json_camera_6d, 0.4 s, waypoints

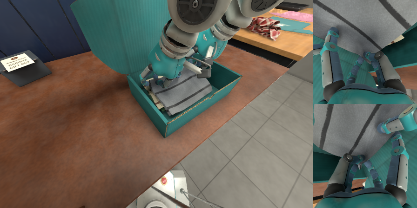R 123 -138 370, -24 29 93, -35 -91 20, 0, tips 0 -8 121, 76 0 122, 0 6 119, -33 0 124. L 3 -73 320, -24 30 92, 36 91 -20, 0, tips 0 4 121, 76 0 122, 0 -9 122, -33 0 124. Base. Head 0 52. Camera 287, 0 -62 -79
{"right": {"position": [0.123, -0.138, 0.370], "rotation": [-0.903, 0.281, -0.324, -0.355, -0.914, 0.197], "gripper": 0.000, "thumb": [0.000, -0.008, 0.121], "index": [0.076, 0.000, 0.122], "middle": [0.000, 0.006, 0.119], "ring": [-0.033, 0.000, 0.124]}, "left": {"position": [0.003, -0.073, 0.320], "rotation": [0.901, -0.285, 0.326, 0.362, 0.910, -0.203], "gripper": 0.000, "thumb": [0.000, 0.004, 0.121], "index": [0.076, 0.000, 0.122], "middle": [0.000, -0.009, 0.122], "ring": [-0.033, 0.000, 0.124]}, "base": [0.000, 0.000, 0.000], "head": [0.001, 0.906]}

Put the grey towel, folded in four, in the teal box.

{"right": {"position": [0.122, -0.138, 0.373], "rotation": [-0.903, 0.280, -0.327, -0.352, -0.917, 0.187], "gripper": 0.000, "thumb": [0.000, 0.002, 0.115], "index": [0.075, 0.000, 0.122], "middle": [0.000, -0.008, 0.110], "ring": [-0.033, 0.000, 0.124]}, "left": {"position": [0.001, -0.073, 0.323], "rotation": [0.900, -0.286, 0.328, 0.360, 0.913, -0.190], "gripper": 0.000, "thumb": [0.000, -0.007, 0.114], "index": [0.075, 0.000, 0.122], "middle": [0.000, 0.010, 0.109], "ring": [-0.034, 0.000, 0.124]}, "base": [0.000, 0.000, 0.000], "head": [0.001, 0.905]}
